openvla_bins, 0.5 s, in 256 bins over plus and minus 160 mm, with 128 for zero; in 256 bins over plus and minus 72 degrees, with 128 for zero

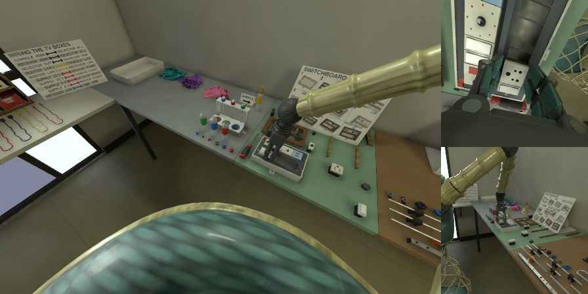R 235 25 677, -1 63 77, -54 65 -54, 51. Base. Camera 602, 0 -63 -77

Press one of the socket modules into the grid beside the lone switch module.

128 121 120 128 128 128 116 128 128 128
